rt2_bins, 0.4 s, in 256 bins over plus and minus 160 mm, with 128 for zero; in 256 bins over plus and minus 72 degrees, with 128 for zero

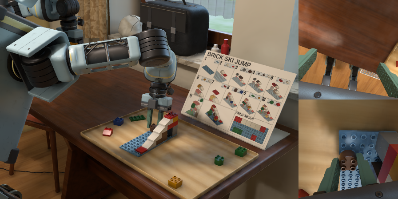R 475 -375 34, -20 -4 -98, 20 -98 0, 30. L 431 32 245, 0 0 -100, 0 -100 0, 110. Base. Camera -590 -1144 711, 74 55 -39, 60 -80 2

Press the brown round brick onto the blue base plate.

0 128 128 120 128 128 128 255 128 128 128 128 128 128 0 128 128 128
